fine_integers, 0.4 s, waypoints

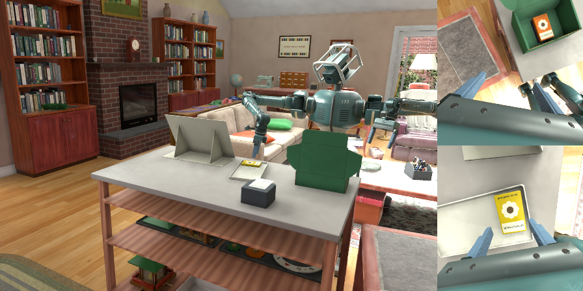R 411 -365 77, 4 -17 -98, -99 -17 -1, 76. L 366 266 211, 30 -20 -93, -56 -83 -1, 100. Base. Camera 2139 258 608, -86 -43 -26, -45 89 2
41110,-36474,7737,23125,-19585,2136,7604,36629,26647,21121,28560,-8836,5397,10016,0,0,0

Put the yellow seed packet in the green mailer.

40882,-35806,1889,22638,-20049,2074,7604,36679,26631,21210,28553,-8841,5390,10016,-6,0,0
